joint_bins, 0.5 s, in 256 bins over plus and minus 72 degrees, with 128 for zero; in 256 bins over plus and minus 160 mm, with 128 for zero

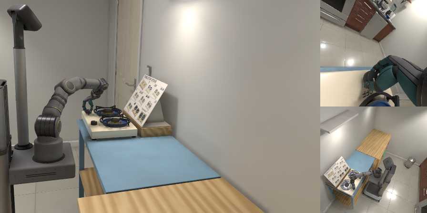R joints -72 51 -43 56 68 87 -100, 312 471 90, 3 0 -100, -69 72 -2, 29, tips 11 18 104, 16 59 105, 1 60 105. Torso joints 488. Base. Camera 44 -1400 605, 37 90 -24, 93 -37 7

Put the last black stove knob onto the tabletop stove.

126 130 124 130 132 128 126 39 127 126 130 128 130 129 128 130 129 128 128 128 128
